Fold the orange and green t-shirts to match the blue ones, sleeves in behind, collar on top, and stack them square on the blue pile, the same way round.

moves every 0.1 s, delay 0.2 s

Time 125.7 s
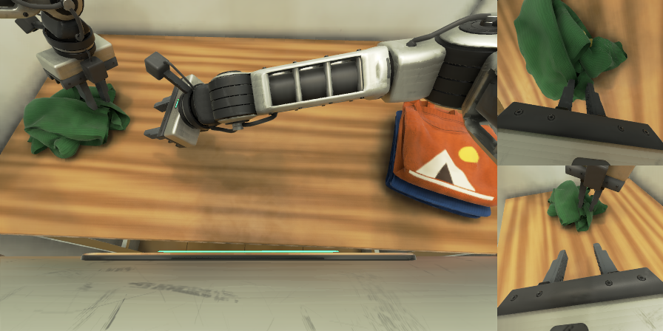C563 R455591322423557528521482596050e568547307 L418598339478597491553520583016e394516289 E500563

L498500497
L498500497500500500495
L498500498
L499500499500500500505
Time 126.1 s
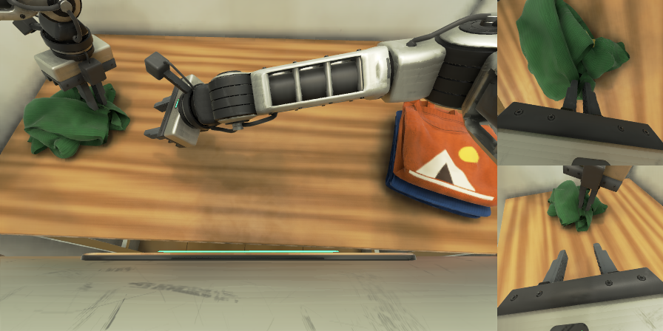C563 R455591322423557528521482596050e568547307 L418598338478597491553520583003e393516288 E500563

hold
hold
L500500500500500500495
hold
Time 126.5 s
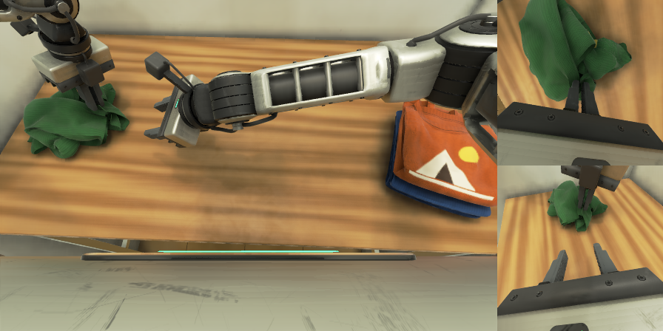C563 R455591322423557528521482596050e568547307 L417598337478597491553520583007e393516288 E500563

hold
hold
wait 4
R504499500 L501493500500500499500
R508498501499500500500 L503485501501500498500
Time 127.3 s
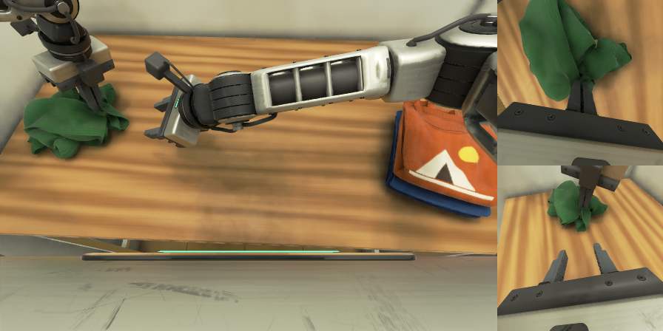C563 R455591322423557528521482596050e568547307 L417598337478597491553520583002e393516288 E500563

R510498502 L504479502501500497500
R510498501499500500500 L504478502501500497500
R511497501499500501500 L504476502501500497500
R512496502499500501500 L505475502501500497500
